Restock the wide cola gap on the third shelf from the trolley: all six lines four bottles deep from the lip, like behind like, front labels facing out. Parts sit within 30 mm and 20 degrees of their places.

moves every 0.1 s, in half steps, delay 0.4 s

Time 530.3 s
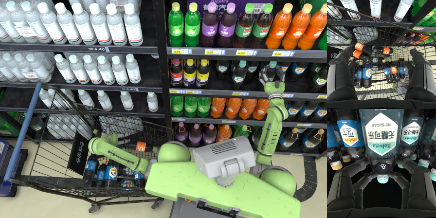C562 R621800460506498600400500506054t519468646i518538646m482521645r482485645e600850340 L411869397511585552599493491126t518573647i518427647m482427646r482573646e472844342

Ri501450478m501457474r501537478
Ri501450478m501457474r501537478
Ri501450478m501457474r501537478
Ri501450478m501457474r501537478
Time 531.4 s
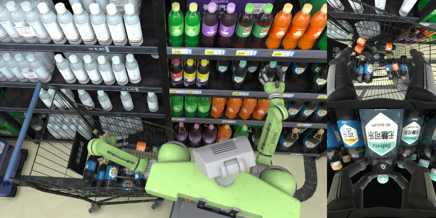C562 R621800460506498600400500506054t519468646i518538646m482521645r482485645e600850340 L410870395509586549600494493126t518573647i518427647m482427646r482573646e472844342

R501492502i502451478m502457474r502537478
R504488507t499536485i502451478m502457474r502537478
R507492514i502451478m502457474r502537478
R507498514i502451478m502457474r502537478
R505510505i502451478m502457474r502537478
R502510499i502451478m502457474r502537478
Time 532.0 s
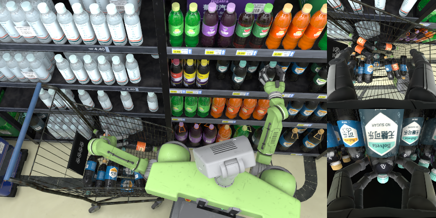C562 R621800461507500600400500507054t519468646i518538646m482520645r482485645e601849341 L410870395509587549600494493126t518573647i518427647m482427646r482573646e472844342

R501510498i502451478m502457474r502537478
R502510501i502451478m502457474r502537478
Ri502451478m502457474r502537478
Ri502451478m502457474r502537478
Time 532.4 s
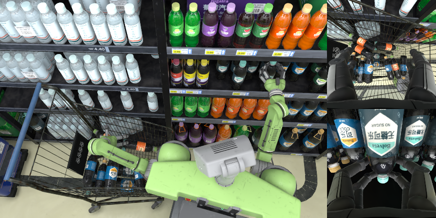C562 R622800463506499600400500506054t519468646i518538646m482520645r482485645e601848342 L410870395509587549600494493126t518573647i518427647m482427646r482573646e472844342

Ri502451478m502457474r502537478
Ri502451478m502457474r502537478
R502498499500500500500i502451478m502457474r502537478
Ri502451478m502457474r502537479
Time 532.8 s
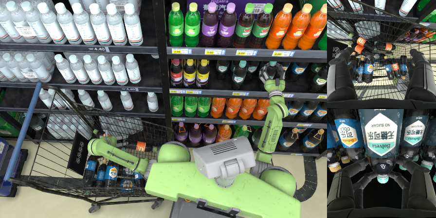C562 R622800463506498600400500506054t519468646i518537646m482521645r482485645e601849342 L410870395509586549600494493126t518573647i518427647m482427646r482573646e472844342

Ri502451478m502457474r502537479
Ri502451478m502457474r502537479
Ri502451478m502457474r502537478
R501496496i502451478m502457474r502537478
Ri502451478m502457474r502537478
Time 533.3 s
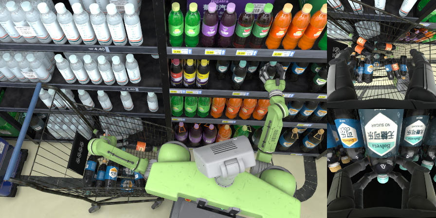C562 R622800463506499600400500506054t519468646i518537646m482520645r482485645e601849342 L410870396509587549600494493126t518573647i518427647m482427646r482573646e472844342

Ri502451479m502457475r502537479
Ri502451479m502457475r502537479
Ri502451479m502457475r502537479
Ri502451479m502457475r502537479
Ri502451479m502457475r502537479
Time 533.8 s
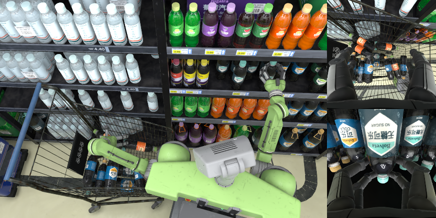C562 R622800463506499600400500506054t519468646i518537646m482520645r482485645e601849342 L410870395509587549600494493126t518573647i518427647m482427646r482573646e472844342

Ri502451479m502457475r502536479
Rt500534486i502453480m502459476r502535480 Li500501500m500501500r500499500
R501498496t500517495i501475494m501478491r501518492 L494508498497498503500t501494500i500506500m500507500r500493500
Rt499500500i500500501m500500501r500501500 L484522498492496508500t501488500i500512500m500512500r500488500
Rt500499500i500501500m500501500r500499500 L469542498483494516500t500489500i500512500m500512500r500488500
Rt500499500i500501500m500501500 L459562499475492522500t500491500i500511500m500512500r500489500
Rt500499500i500501500m500501500r500499500 L451580497471488531500t500494500i500511500m500512500r500489500
Rt500498500i500502500m500502500r500498500 L448592494467486537500t500495500i500511500m500512500r500488500
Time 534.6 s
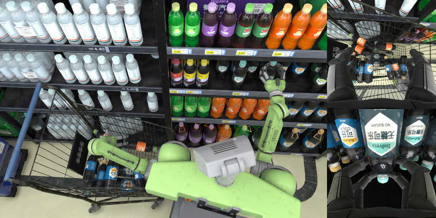C562 R622800463506499600400500506055t519467646i518538646m482521645r482484646e601849342 L409871395507587548600495494122t518569647i518431647m482432647r482568647e472845342

Rt500494500i500505500m500512500r500488500 L447596488466484542500t500494500i500511500m500511500r500489500
Ri500504500m500515500r500483500 L448596484467482547500t500493500i500504500m500505500r500495500
R501502490t500498500i500501500m500511500r500484500 L450598478470484550500t500492500i500505500m500504500r500495500
R501504475498500501500t500502500i500498500 L452598477474490551500t500491500i500504500r500497500
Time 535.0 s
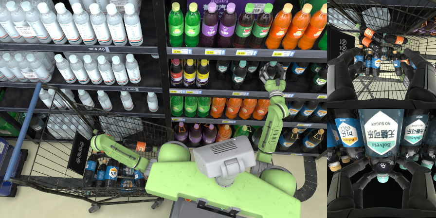C562 R622800463506498600400500506061t519464646i518541646m482523646r482482646e601849342 L399886395489594531599512500094t519557647i518446647m482448647r482553647e473854345

R499502458t500503501i500496501 L458596472477494554500t500498500i500509500m500509500r500491500
R496494445i500495501 L464590465478498556500t500486499i500527496m500527496r500473496
R492494431498498499500i500495500 L471580461481502553500t500499499i500499500m500499500r500501500
R487498420498496499500m500500501 L478572461487504548500t500500499i500492500
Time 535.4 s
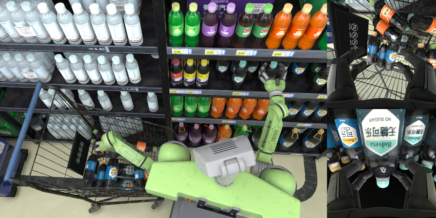C562 R622800462506499600400500506069t519460646i518544646m482537646r482466646e601849340 L387906391457590507590543504077t519548647i518454647m482455647r482545647e479863345

R475512431490486499500 L484558467492506537500t500504500
R463528455478474498500 L492546475495506528500
R457534474471468498500 L496528484497504518500i500498500
R461534483472470497500 L500514492
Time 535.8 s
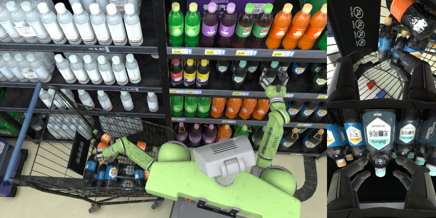C562 R621800450506501600400500506061t519462647i518539647m482537646r482463646e599852331 L379924384428569494569572497058t519540646i518466646m482467646r482533646e486870341

R470526488478476498500
R480518490484482498500
R488510492490488499500
hold
